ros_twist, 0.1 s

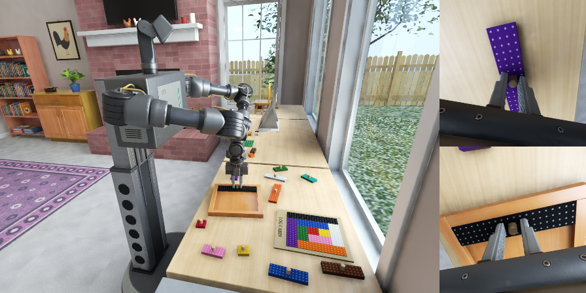R 398 93 760, 1 0 -100, 99 13 1, 25. L 358 282 749, 0 0 -100, -92 40 0, 18. Base. Camera 580 -910 1382, -24 90 -37, 97 24 -4

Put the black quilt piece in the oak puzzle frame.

right_twist: {linear: {x: 0.000, y: 0.000, z: 0.000}, angular: {x: 0.00, y: 0.00, z: 0.00}}
right_gripper: {position: 0.030}
left_twist: {linear: {x: 0.000, y: 0.000, z: 0.000}, angular: {x: 0.00, y: 0.00, z: 0.00}}
left_gripper: {position: 0.000}
cmd_vel: {linear: {x: 0.000, y: 0.000}, angular: {z: 0.00}}
